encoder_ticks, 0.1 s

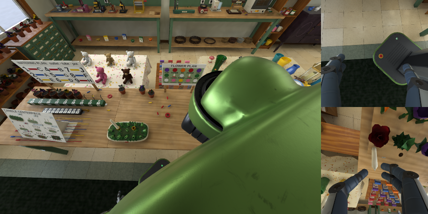R joints 82 31 67 -15 -59 -139, 176 -882 1043, 17 -9 -98, 44 90 0, 29, tips 0 -23 145, 12 23 147, -12 23 146. L joints 67 -12 53 1 -87 -40, 160 233 705, 30 -34 -89, -78 -62 -3, 126, tips 0 75 145, 12 -74 147, -12 -74 147. Torso joints 816. Base. Head -42 57. Camera 98 -64 1811, 40 -35 -85, -67 -75 0
2984,2403,2808,1872,1377,472,29,0,-23,145,12,23,147,-12,23,146,2810,1911,2648,2058,1061,1595,126,0,75,145,12,-74,147,-12,-74,147,816,0,0,2048,1573,2700

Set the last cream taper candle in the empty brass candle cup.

2984,2402,2766,1863,1420,493,29,0,-24,145,12,23,146,-12,23,146,2811,1912,2648,2058,1061,1595,126,0,75,145,12,-74,147,-12,-74,147,816,0,0,2048,1573,2700
